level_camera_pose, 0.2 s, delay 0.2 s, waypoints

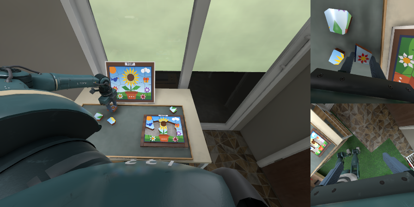R 444 88 34, 0 100 0, 85 0 -53, 110. L -277 543 489, 0 100 0, 33 0 94, 42. Base. Head 32 46. Camera 1369, 0 72 70, 100 0 0
R611522259500600500585500447110 L431636372500600500533500594042 B500500500 E500500

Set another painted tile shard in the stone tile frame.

L443629363500600500559500581032 B499501500 E496497
